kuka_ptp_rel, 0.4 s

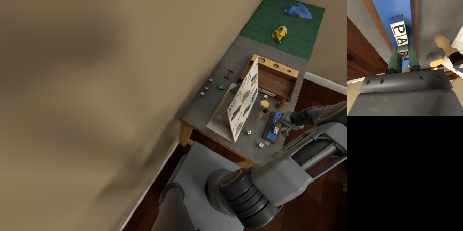R joints 24 58 82 16 37 146, 565 -188 60, 12 13 -98, 4 99 13, 19. Torso joints 585. Base. Head 31 65. Camera -8 198 791, 36 22 -90, 52 -86 0

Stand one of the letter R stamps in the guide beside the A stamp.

PTP_REL {A1 -1.83, A2 -0.61, A3 2.48, A4 -6.96, A5 -4.82, A6 6.71}
GRIP(11.3)
